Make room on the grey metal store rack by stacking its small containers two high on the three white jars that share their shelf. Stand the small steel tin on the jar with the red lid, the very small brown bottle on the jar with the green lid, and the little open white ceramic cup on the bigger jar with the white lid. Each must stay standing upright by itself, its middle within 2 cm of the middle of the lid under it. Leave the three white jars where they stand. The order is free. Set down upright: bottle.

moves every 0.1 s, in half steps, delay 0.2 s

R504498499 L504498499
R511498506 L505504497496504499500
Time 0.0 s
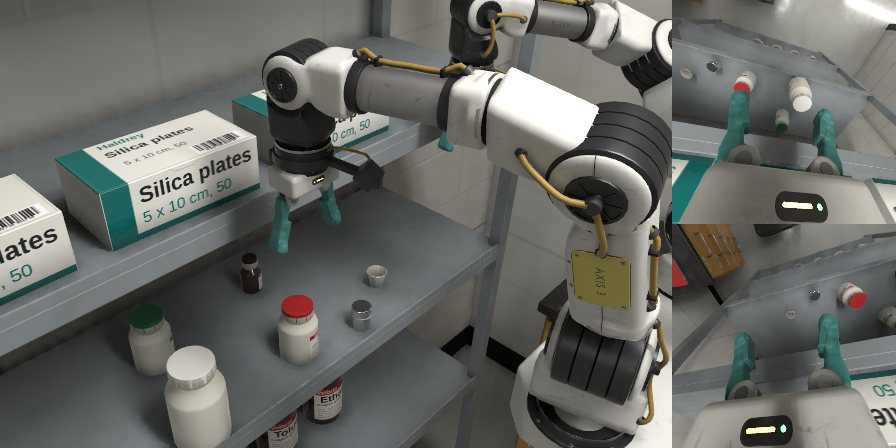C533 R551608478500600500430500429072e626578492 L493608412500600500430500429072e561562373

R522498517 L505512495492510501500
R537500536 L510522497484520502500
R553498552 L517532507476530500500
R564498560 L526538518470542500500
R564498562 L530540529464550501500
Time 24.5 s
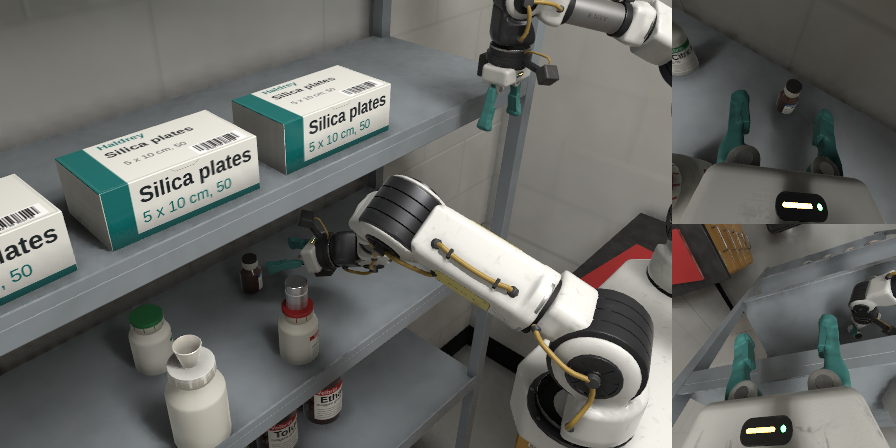C533 R569608496500600500430500429072e644580497 L473679497415537538541500591072e523605418

L484528516500506500500
L489512504
hold
hold
hold
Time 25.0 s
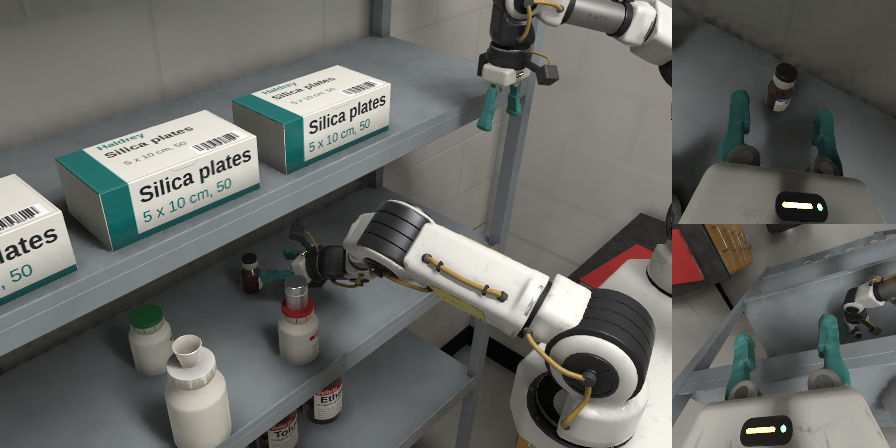C533 R569608496500600500430500429072e644580497 L470689503417537542546500589072e523617422

hold
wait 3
L501496496
hold
hold
L500498498
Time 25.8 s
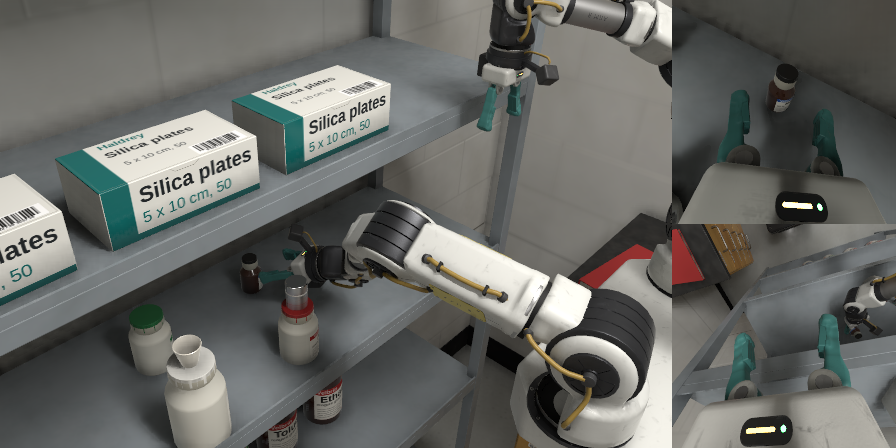C533 R569608496500600500430500429072e644580497 L470688503417537542546500589072e523617422

hold
L496502501
L485510506
L474520512
L463528517
L457532520
L454534522
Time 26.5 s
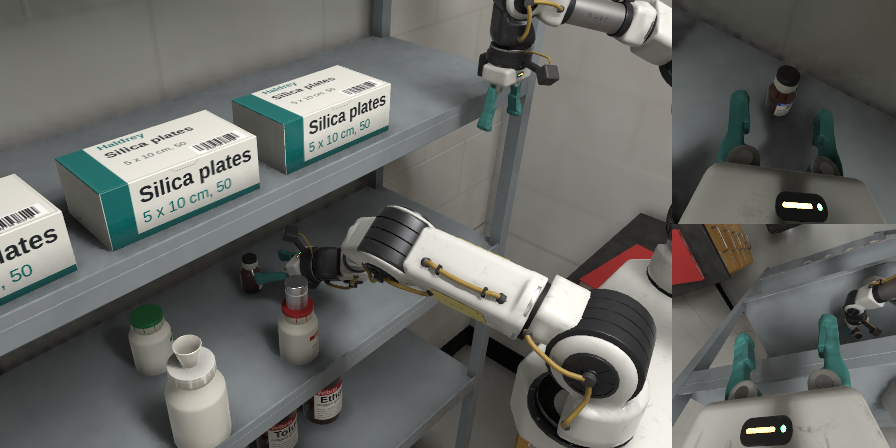C533 R569608496500600500430500429072e644580497 L466691504417537542546500589072e523620423

L459530518
L468524513502500500500
L478516509502500500465
L489508504
L496502499
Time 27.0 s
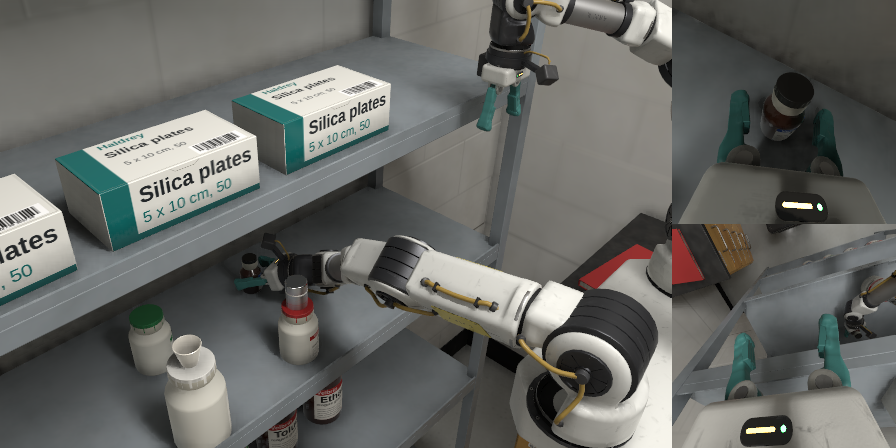C533 R569608496500600500430500429072e644580497 L455699510417537542545500589072e528636429

hold
hold
hold
hold
L502498498500500500491
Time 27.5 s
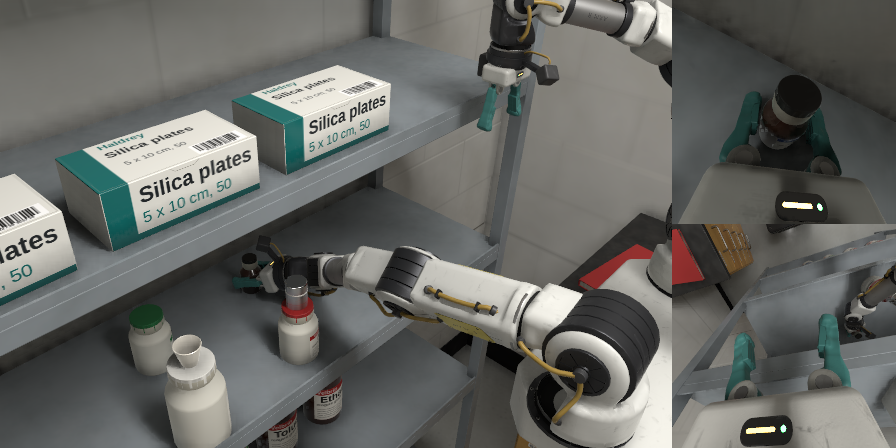C533 R569608496500600500430500429072e644580497 L453700511417537542545500589041e530641430

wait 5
L503498496
hold
hold
L503484496
L499466496
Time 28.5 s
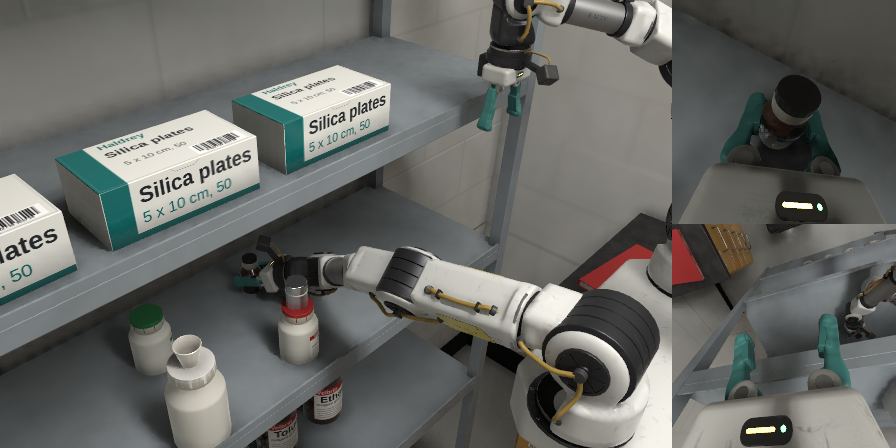C533 R569608496500600500430500429072e644580497 L453700511417537542545500589040e530641430

L488440496500496500500
L479424493500494500500
L463412489500494500500
L450412483
L434422468500504500500
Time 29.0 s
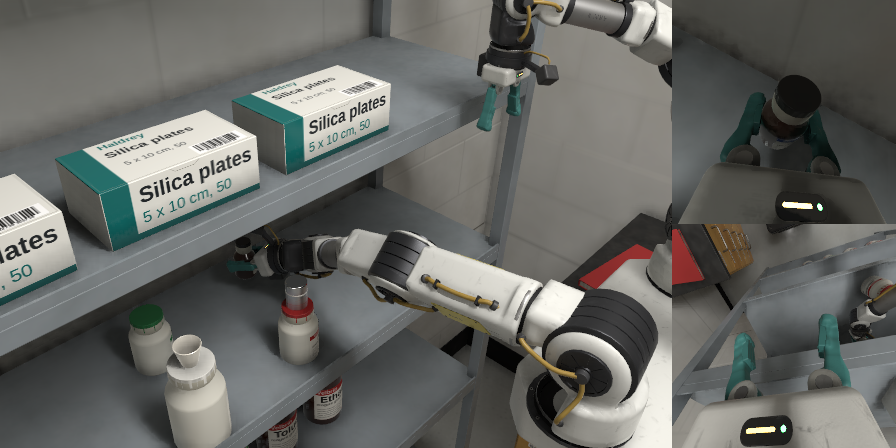C533 R569608496500600500430500429072e644580497 L451690511416537541544500590040e527633429

L428440455500514500500
L424462440500522500500
L426478428500526500500
L434484415502528500500
L447486409502526500500
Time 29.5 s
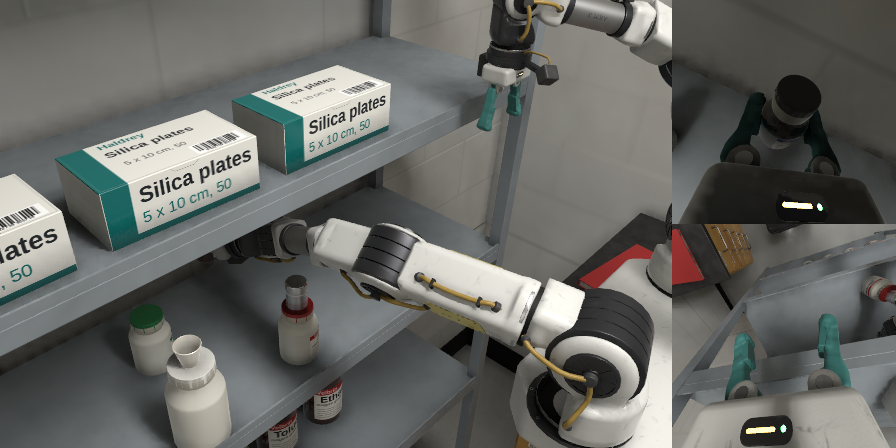C533 R569608496500600500430500429072e644580497 L432673501420537548551500586040e521625421

L458478403500520500500
L468468402
L477464408500498500500
L484470415500488500500
L491484426500478498500
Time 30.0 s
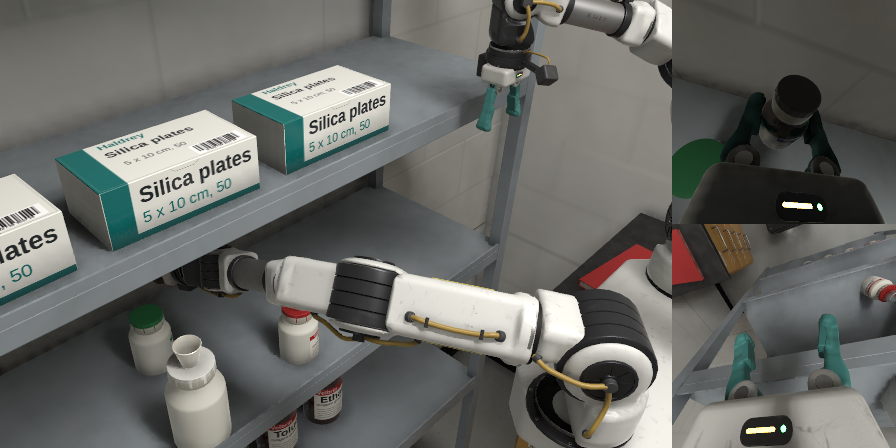C533 R568608496500600500430500429072e644580497 L419668478429537559564500577040e512622400

L494494432500470498500
L496502443500468500500
L499508451500470500500
L503512466500478500500
L503510478500486500500
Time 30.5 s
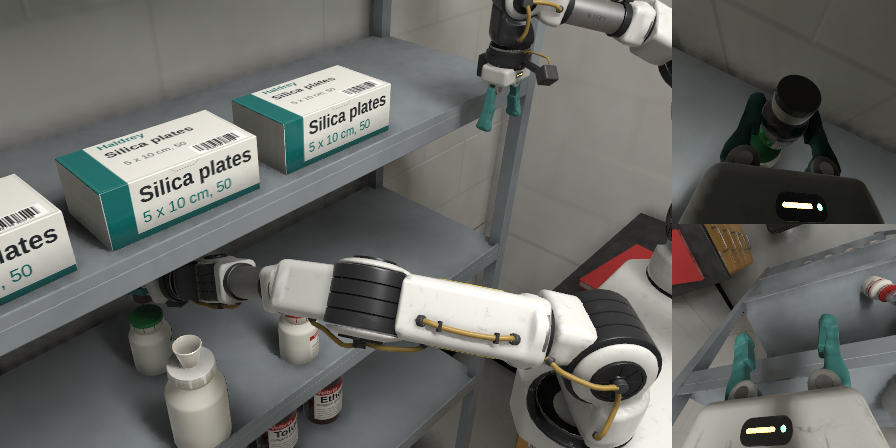C533 R569608496500600500430500429072e644580497 L416665460418537543546500589040e512614389

L503506490500492500500
hold
hold
hold
hold
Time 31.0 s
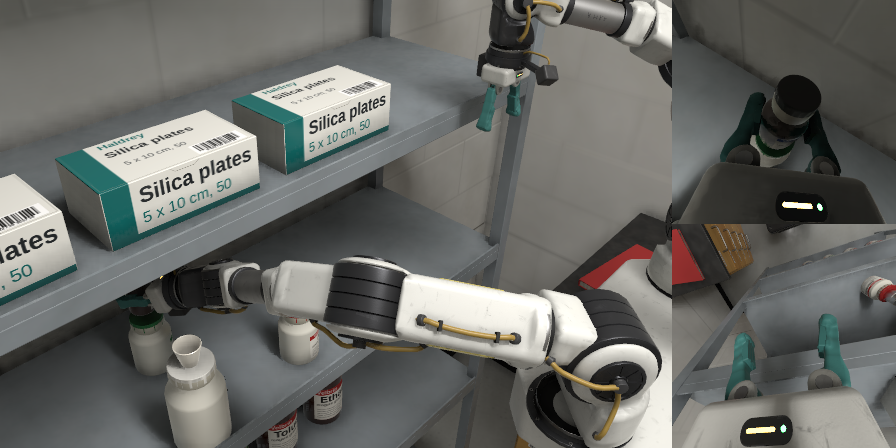C533 R569608496500600500430500429072e644580497 L416667457414537535538499593040e512614389

hold
hold
L504496501
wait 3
L504506501
L506514501498500502500
L506518501
L504514501
L502508500
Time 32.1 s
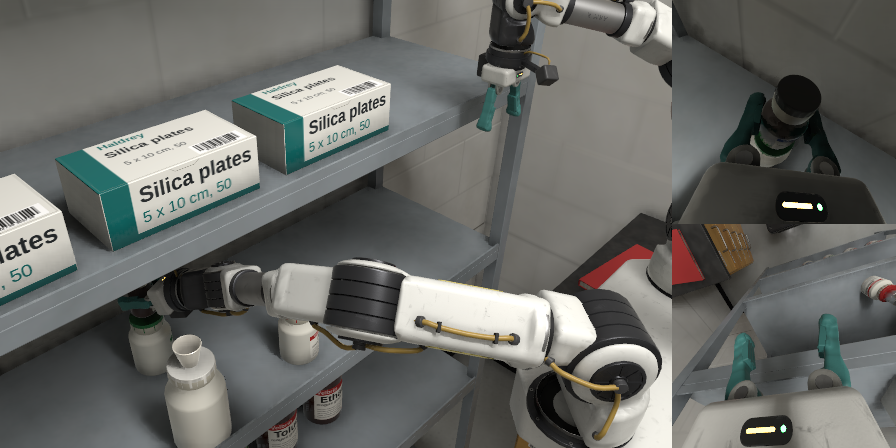C533 R569608496500600500430500429072e644580497 L416669457414537535538501592040e512615389

L504504501500500500515
L504502499
hold
hold
hold
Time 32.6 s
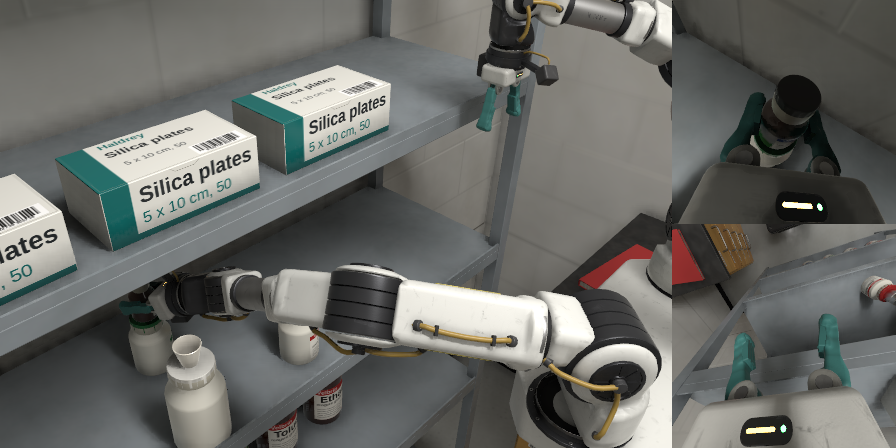C533 R569608496500600500430500429072e644580497 L416672457414537535538501592040e511617390

hold
hold
hold
L517492496502500500517
L530486490
L545478480
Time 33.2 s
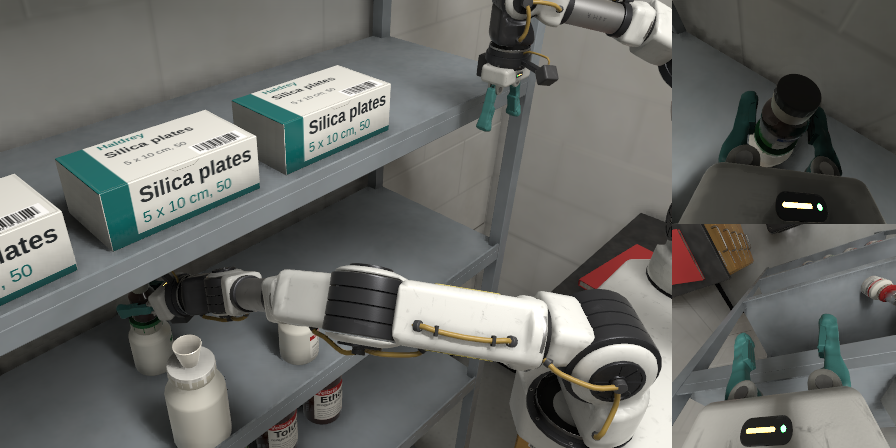C533 R569608496500600500430500429072e644580497 L416672457414537535538501592055e511617390

L559474472500498500500
L573474468
L580480465
L577490469
L569502474500502498500
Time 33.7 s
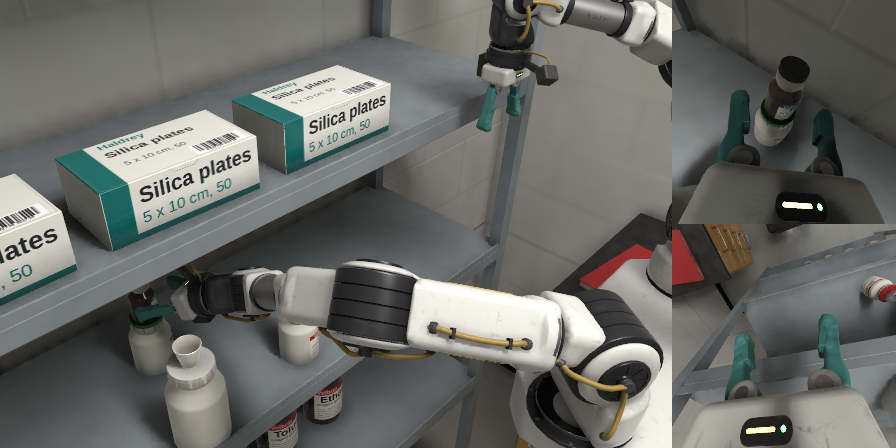C533 R569608496500600500430500429072e644580497 L428667452414537535537500593072e513608380

L549506481
L532506487
L517504494
hold
L504498499
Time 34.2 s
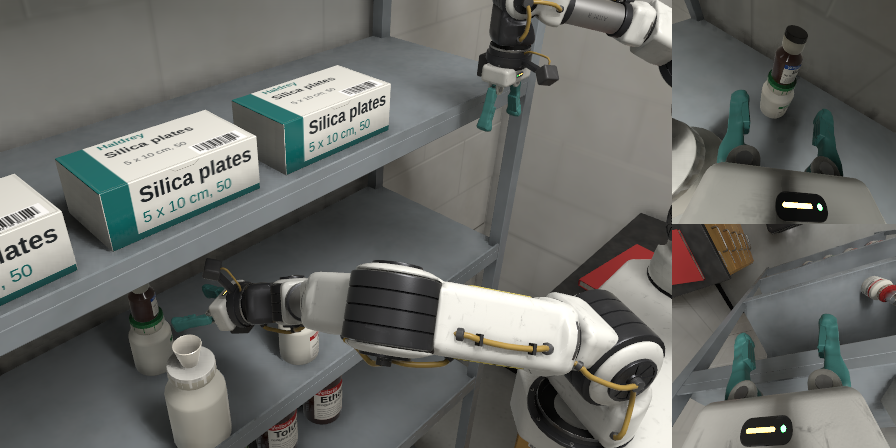C533 R569608496500600500430500429072e644580497 L442667446414537535538499593072e516602371

hold
hold
L515494496500500502500
L529490492
L549484485
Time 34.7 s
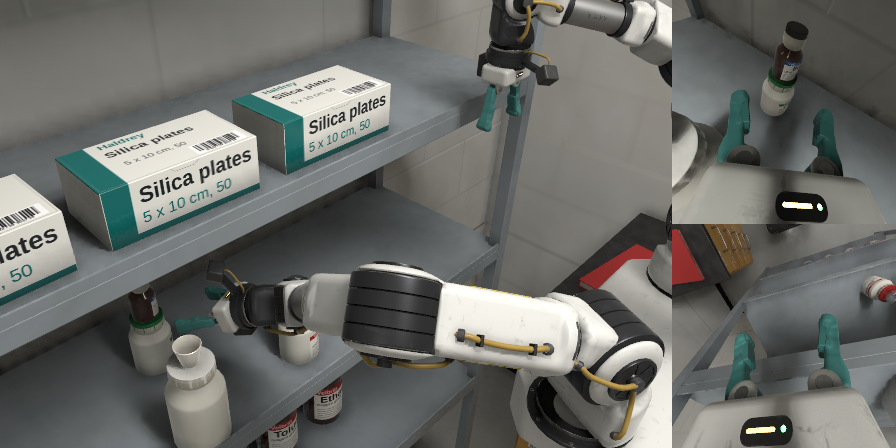C533 R569608496500600500430500429072e644580497 L444668446414537535538500593072e517602370

L565478481
L580476477
L591472475500502502500e533454479
L595472473
L595472473
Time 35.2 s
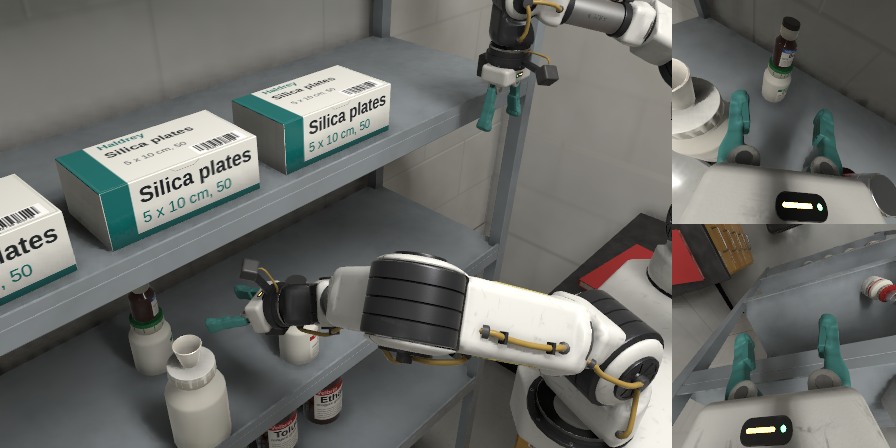C533 R569608496500600500430500429072e644580497 L459663441414537536538500592072e521595366

L582476476
L568480480
L550486487
L534490491500500502500
L517494494
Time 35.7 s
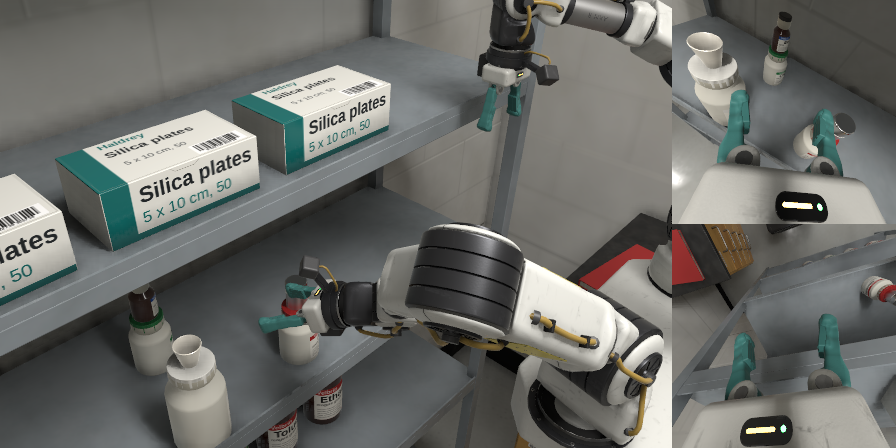C533 R569608496500600500430500429072e644580498 L480657435414536536539500592072e531584361

hold
L504498499
hold
hold
hold
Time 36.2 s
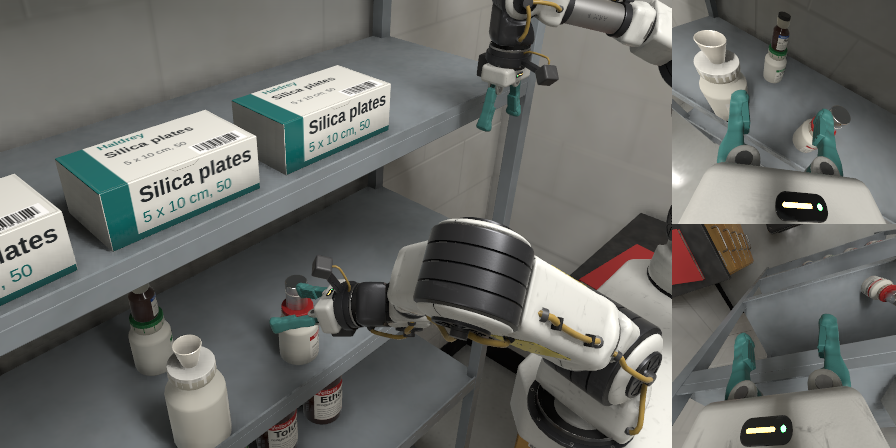C533 R569608496500600500430500429072e644580498 L483657435414536536539501592072e533583360

hold
hold
hold
hold
hold
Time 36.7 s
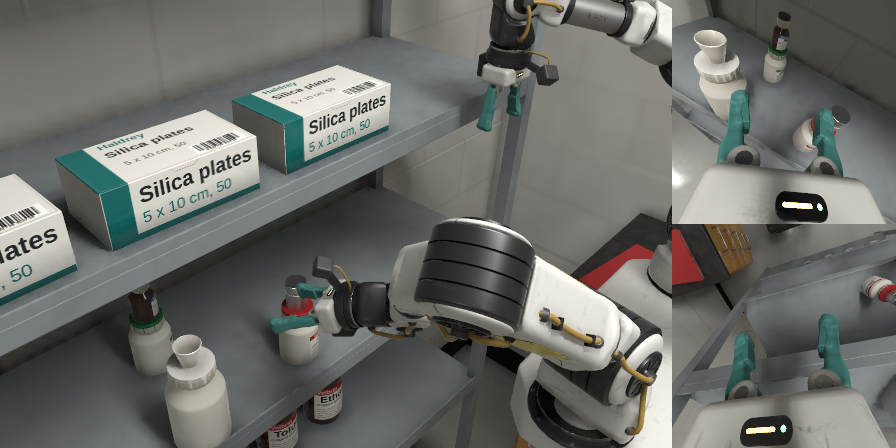C533 R569608496500600500430500429072e644580498 L483657435414536536539501592072e533583360

done
